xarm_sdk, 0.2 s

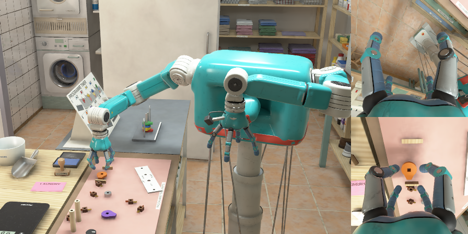R 207 -568 68, 0 0 -100, 50 86 0, 57, tips 0 -36 123, 35 0 123, 0 35 123, -35 0 123. L 418 24 330, 0 0 -100, 0 -100 0, 126, tips 0 73 123, 73 0 123, 0 -73 123, -73 0 123. Base. Camera 1638 296 902, -87 -33 -35, -35 94 0
right.set_servo_cartesian([206.9, -568.2, 67.9, -179.9, 0.2, 149.7])
right.set_gripper_position(387)
right.move_thumb(0.0, -35.6, 122.8)
right.move_index(35.4, 0.0, 122.9)
right.move_middle(0.0, 35.2, 123.0)
right.move_ring(-35.2, 0.0, 122.8)
left.set_servo_cartesian([418.3, 23.6, 329.6, -180.0, 0.1, 0.0])
left.set_gripper_position(850)
left.move_thumb(0.0, 72.7, 123.1)
left.move_index(72.8, 0.0, 123.1)
left.move_middle(0.0, -72.8, 123.1)
left.move_ring(-72.8, 0.0, 123.1)
base.move(0.0, 0.0, 0.0)

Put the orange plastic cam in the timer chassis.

right.set_servo_cartesian([205.7, -569.5, 53.3, -180.4, 0.7, 150.2])
right.set_gripper_position(386)
right.move_thumb(0.0, -35.7, 122.8)
right.move_index(35.6, 0.0, 122.9)
right.move_middle(0.0, 35.4, 123.0)
right.move_ring(-34.4, 0.0, 122.7)
left.set_servo_cartesian([418.3, 23.6, 329.6, -180.0, 0.0, 0.0])
base.move(-0.1, -0.1, 0.0)
